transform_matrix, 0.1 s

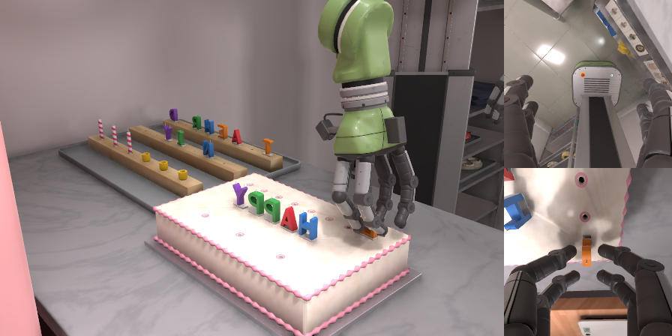R 682 -240 99, 20 15 -97, -65 76 -2, 24, tips 18 -20 146, 18 20 146, -18 19 147, -18 -19 147. L 378 87 159, 0 0 -100, 0 -100 0, 126, tips 18 74 147, 18 -74 147, -18 -74 147, -18 74 147. Base. Camera 1308 -376 414, -93 -5 -36, -4 100 -1
right matrix: -0.730 -0.652 0.205 0.682 -0.635 0.758 0.151 -0.240 -0.254 -0.019 -0.967 0.099; gripper: 0.024; thumb: 0.018 -0.020 0.146; index: 0.018 0.020 0.146; middle: -0.018 0.019 0.147; ring: -0.018 -0.019 0.147
left matrix: 1.000 0.000 -0.001 0.378 0.000 -1.000 0.001 0.087 -0.001 -0.001 -1.000 0.159; gripper: 0.126; thumb: 0.018 0.074 0.147; index: 0.018 -0.074 0.147; middle: -0.018 -0.074 0.147; ring: -0.018 0.074 0.147
base: 0.000 0.000 0.000

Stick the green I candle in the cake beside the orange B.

right matrix: -0.730 -0.652 0.205 0.681 -0.635 0.758 0.151 -0.240 -0.254 -0.019 -0.967 0.106; thumb: 0.018 -0.020 0.147
left matrix: 1.000 -0.001 0.000 0.378 -0.001 -1.000 0.001 0.087 0.000 -0.001 -1.000 0.159
